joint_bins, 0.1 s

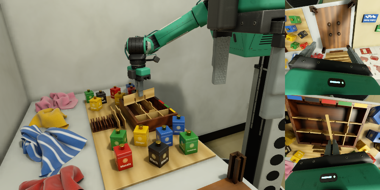R joints 60 23 -78 105 63 -96 46, 499 -29 899, 1 0 -100, -53 85 0, 3. L joints -48 81 61 120 91 -104 23, 384 528 1100, 0 0 -100, 0 100 0, 110. Torso joints 696. Base. Camera 527 753 1187, -5 -93 -35, -100 7 -6

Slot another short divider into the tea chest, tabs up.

125 129 129 132 126 126 143 1 128 128 128 128 128 128 128 255 128 128 128 128
